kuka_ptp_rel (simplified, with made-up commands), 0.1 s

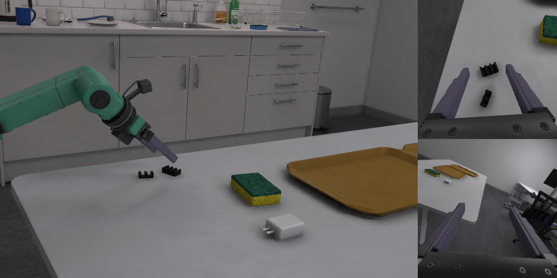R joints -36 14 66 115 -57 84 -92, 300 -353 254, 81 58 -7, 57 -76 31, 80. L joints -15 23 42 112 -164 67 17, 418 522 58, 53 52 -68, 70 -72 -1, 66. Torso joints 687. Camera 571 -512 426, -4 95 -30, 100 7 6

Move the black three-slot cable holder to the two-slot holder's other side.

R: PTP_REL {A1 0.01, A2 0.06, A3 0.03, A4 -0.01, A5 0.02, A6 -0.01, A7 0.06}
L: PTP_REL {A1 0.00, A2 7.08, A3 -4.82, A4 -2.45, A5 -0.01, A6 1.68, A7 9.85}
